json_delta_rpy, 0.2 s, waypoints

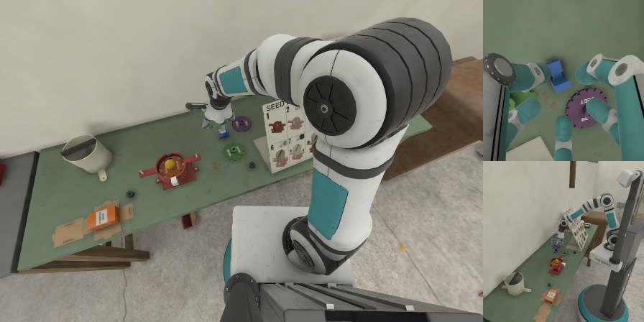R 517 299 992, 27 18 -94, 67 -74 5, 47, tips 0 -32 147, 30 -10 146, 19 25 146, -19 26 147, -30 -10 146. Base. Camera 6 189 1581, 48 1 -87, 2 -100 0

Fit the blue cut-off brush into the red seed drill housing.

{"arm": {"position": {"x": 23.1, "y": -22.0, "z": -14.7}, "rotation": {"roll": -6.2, "pitch": 11.3, "yaw": -13.7}, "thumb": {"thumb_x": 0.0, "thumb_y": 0.0, "thumb_z": 0.1}, "index": {"index_x": -0.1, "index_y": 0.0, "index_z": 0.0}, "middle": {"middle_x": 0.0, "middle_y": -0.1, "middle_z": 0.0}, "ring": {"ring_x": 0.4, "ring_y": -0.7, "ring_z": -0.5}, "little": {"little_x": -0.4, "little_y": 0.1, "little_z": 0.5}}}
